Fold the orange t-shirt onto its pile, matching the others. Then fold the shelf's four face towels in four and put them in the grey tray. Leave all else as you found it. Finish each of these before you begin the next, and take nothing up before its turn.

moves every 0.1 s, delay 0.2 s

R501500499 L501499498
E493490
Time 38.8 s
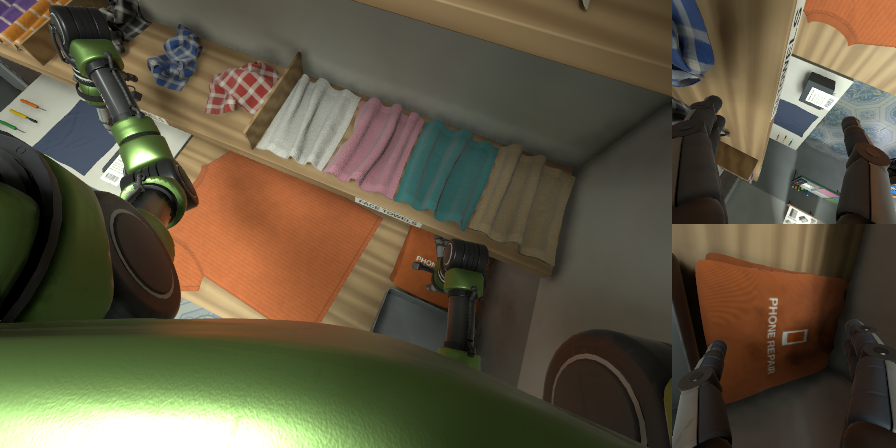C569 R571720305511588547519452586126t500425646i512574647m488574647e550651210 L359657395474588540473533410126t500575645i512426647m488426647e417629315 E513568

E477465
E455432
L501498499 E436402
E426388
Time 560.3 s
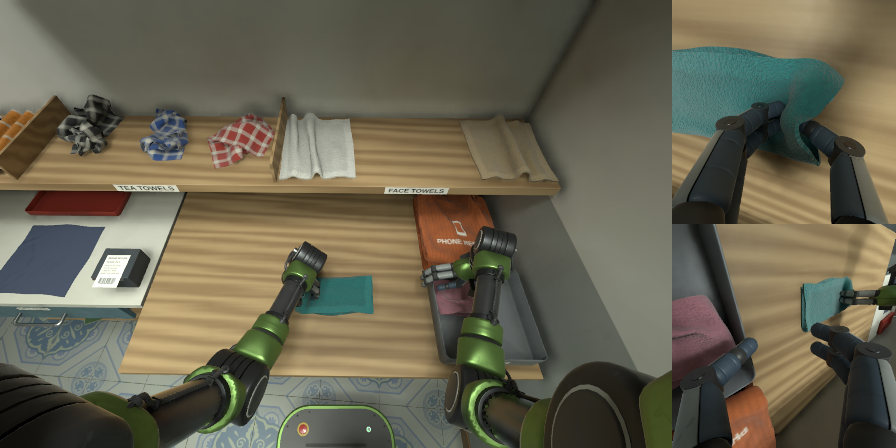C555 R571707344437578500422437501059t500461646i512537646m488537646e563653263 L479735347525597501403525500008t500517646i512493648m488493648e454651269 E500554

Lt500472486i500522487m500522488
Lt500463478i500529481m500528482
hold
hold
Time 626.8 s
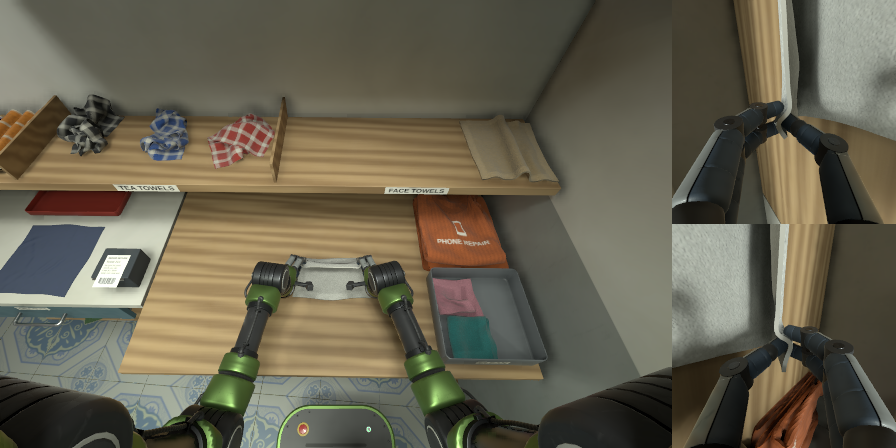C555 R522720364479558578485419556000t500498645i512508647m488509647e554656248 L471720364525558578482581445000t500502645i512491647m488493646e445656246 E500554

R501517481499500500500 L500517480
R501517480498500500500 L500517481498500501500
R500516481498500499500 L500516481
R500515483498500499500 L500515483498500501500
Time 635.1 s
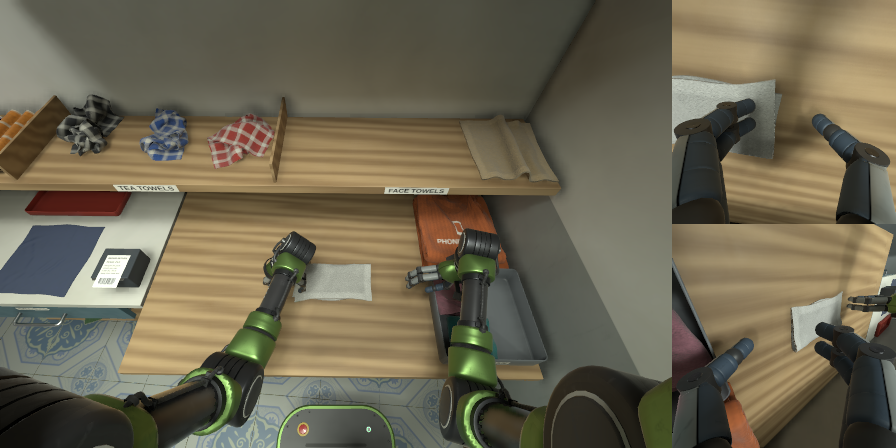C555 R561706342437578500422437501068t500457646i512542647m488542647e559654258 L462726350508600500400508501062t500540645i512461646m488461646e452652268 E500554

B524473501
B520478500
B510489500
hold
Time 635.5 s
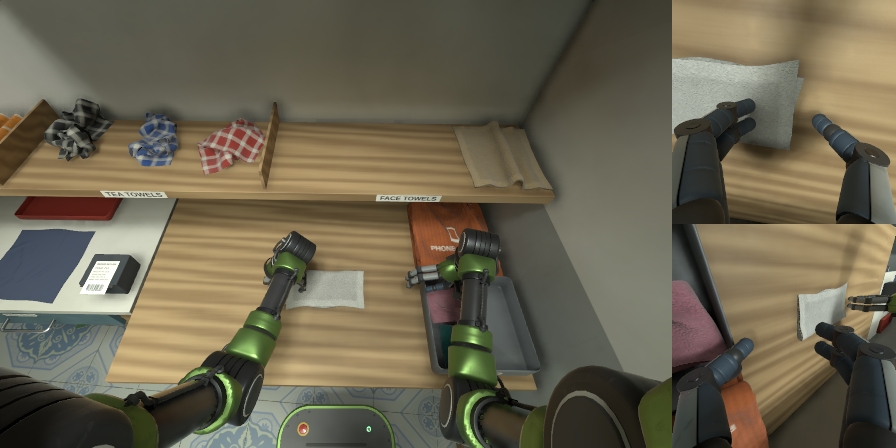C554 R568706348437578500422437501068t500457646i512542647m488542647e566654264 L469726356508600499400508501062t500540645i512461646m488461646e459652274 E500554

hold
L493497493
hold
hold
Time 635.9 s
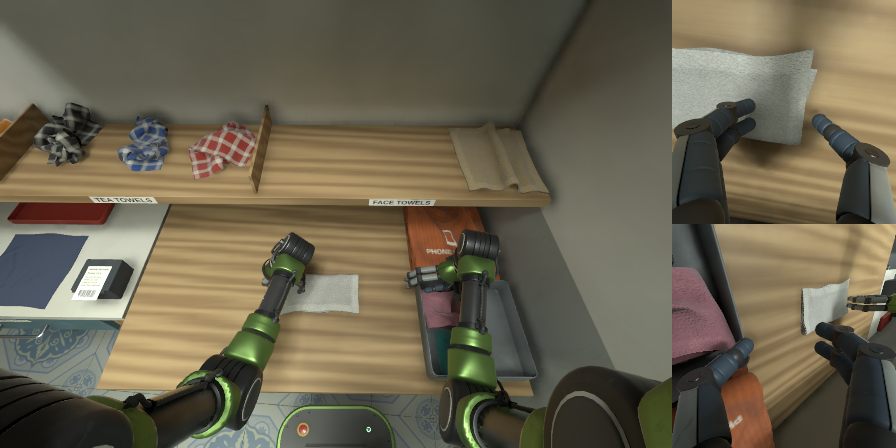C555 R558706338438578501422438500068t500457646i512542647m488542647e557656255 L459727346509600500400509501062t500540645i512461646m488461646e449653265 E500554

hold
hold
hold
hold
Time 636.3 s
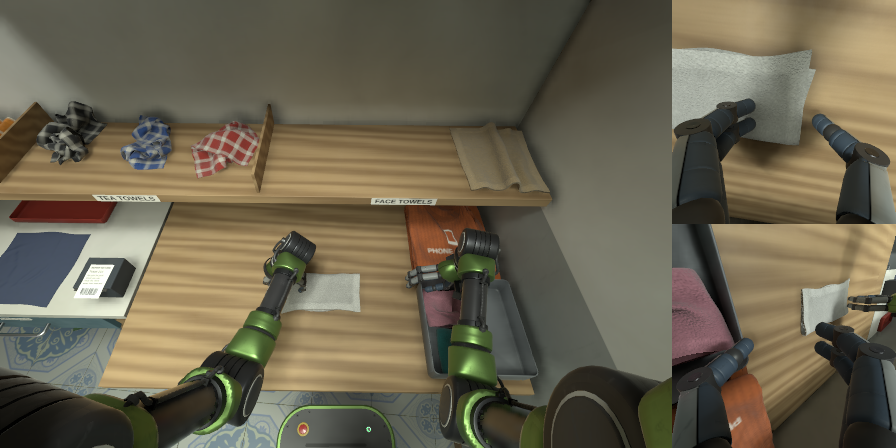C555 R559708343437578500422437501068t500457646i512542647m488542647e557656259 L460728352508600499400508501062t500540645i512461646m488461646e449654270 E500554

hold
hold
R500500500
hold
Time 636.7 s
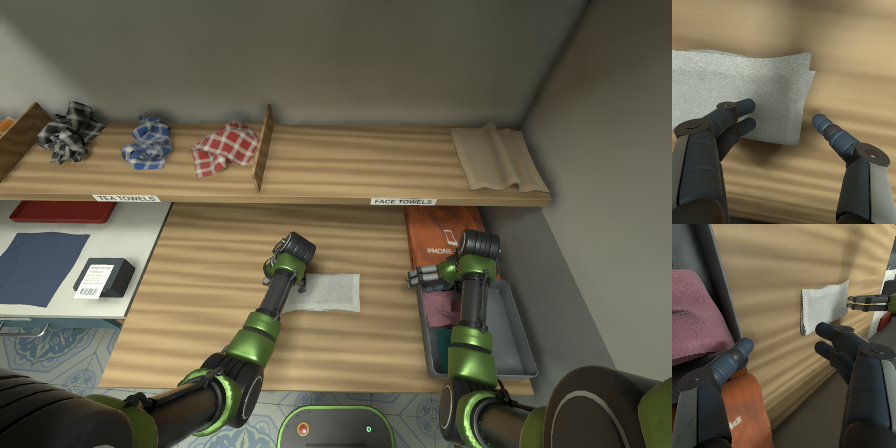C555 R558708342437578501422437501068t500457646i512542647m488542647e557656259 L460728351508600500400508501062t500540645i512461646m488461646e449654269 E500554

L500502500
L500505500
L500509501
L500511501
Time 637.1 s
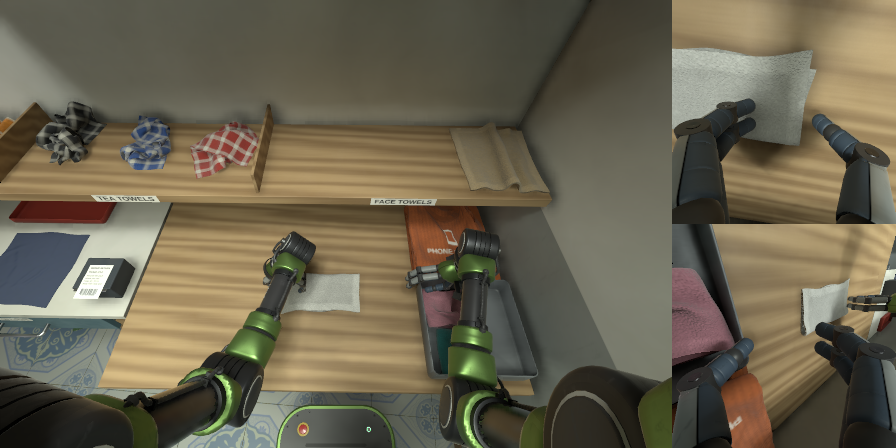C555 R558708342437578500422437501068t500457646i512542647m488542647e556656259 L459728351508600499400508501062t500540645i512461646m488461646e449654269 E500554

L500513501
L500513500
L500511500
L500510499
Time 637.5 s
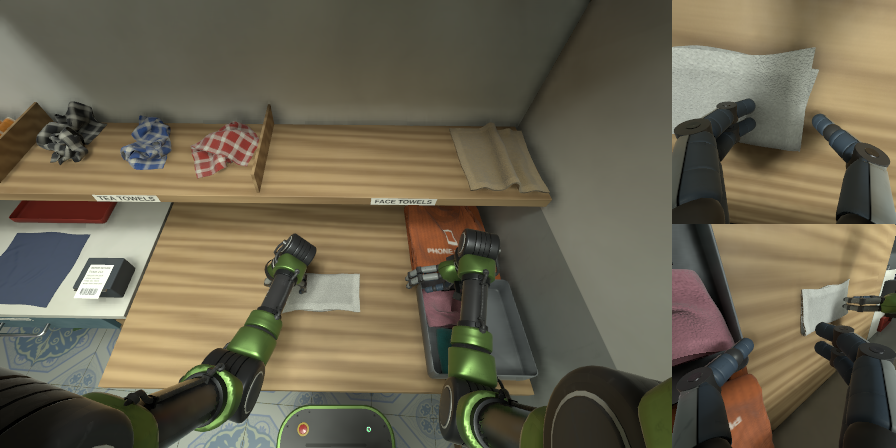C555 R559708342437578501422437501068t500457646i512542647m488542647e557656259 L460733352508600499400508501062t500540645i512461646m488461646e450653271 E500554

L499508499
L499507498
L499505499
L499504499
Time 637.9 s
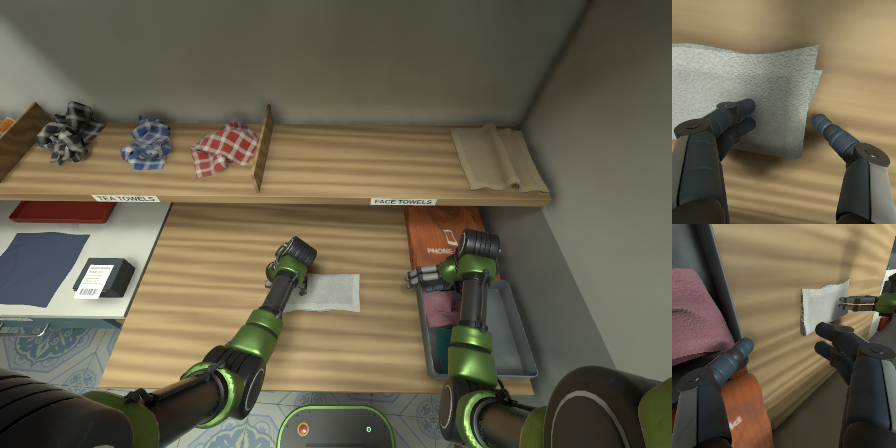C555 R558708342437578501422437501068t500457646i512542647m488542647e556656259 L460736351508600499400508501062t500540645i512461646m488461646e450653272 E500554

hold
L500501499
hold
hold
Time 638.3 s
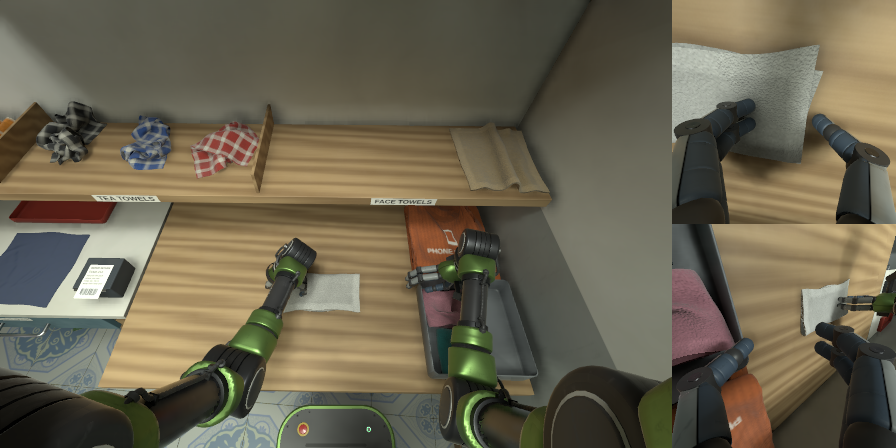C555 R558708342437578501422437501068t500457646i512542647m488542647e557656259 L460737351508600499400508501063t500540645i512461646m488461646e450653272 E500554

hold
hold
hold
L499499499
hold
hold
L499500499
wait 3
L499501499
hold
L499502499
hold
hold
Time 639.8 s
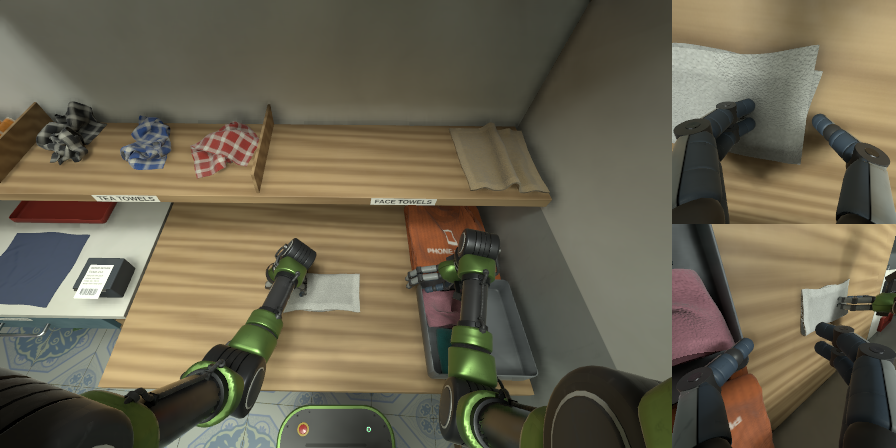C555 R558708342437578501422437501068t500457646i512542647m488542647e557656259 L459737351508600500400508501063t500540645i512460646m488460646e450653272 E500554

hold
L500502499
Li500500501
hold
Lt500501501
hold
Lm500500501
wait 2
L501502499t500495500i500505500m500505500
L503502499
L504502499501501499500
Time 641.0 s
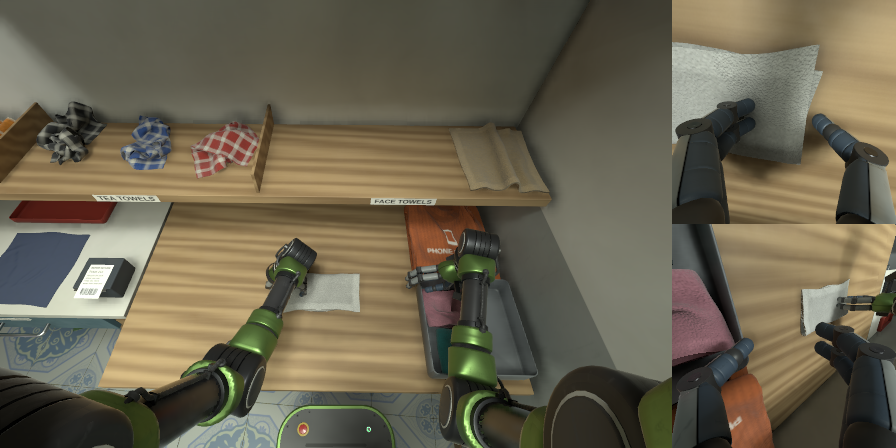C555 R558708343437578501422437501068t500457646i512542647m488542647e556656259 L459737352508600500400508501063t500540646i512460647m488460647e450653273 E500554

L505502499t500495500i500505500m500505500
L505502499501500498500t500495500i500506500m500505500
L505502499500500498500t500495500m500505500
L504502499500500498500t500495500i500506500m500506500
